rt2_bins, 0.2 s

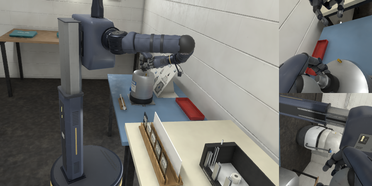R 400 -106 1043, 3 87 -50, -100 4 0, 15, tips 15 25 124, 16 68 125, 6 43 75, -10 40 66, -21 39 59. L 458 40 989, 0 0 -100, -33 94 0, 33, tips 14 -23 124, 24 -71 125, 6 -71 125, -10 -40 61, -21 -40 55. Base. Camera -510 -1206 1502, 55 72 -42, 82 -56 10

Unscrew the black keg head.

0 128 128 128 128 128 128 214 128 128 128 128 128 128 128 128 128 128 128 128 128 128 128 129 128 129 128 128 204 205 128 128 128 128 128 128 128 128 128 128 128 127 128 128 128 128 128 128
